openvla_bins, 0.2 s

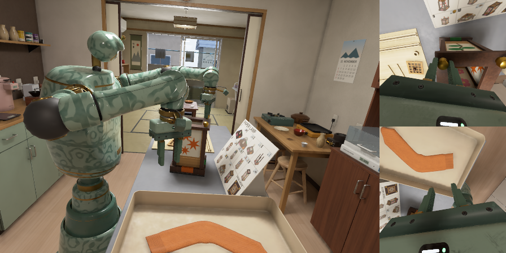R -60 96 631, -7 95 30, -84 10 -53, 40. L 93 -60 1162, -8 95 30, -35 26 -90, 24. Base. Camera 1405, 7 -95 -30

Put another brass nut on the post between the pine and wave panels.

128 128 128 128 128 128 93 128 128 128 121 206 152 34 128 128 128
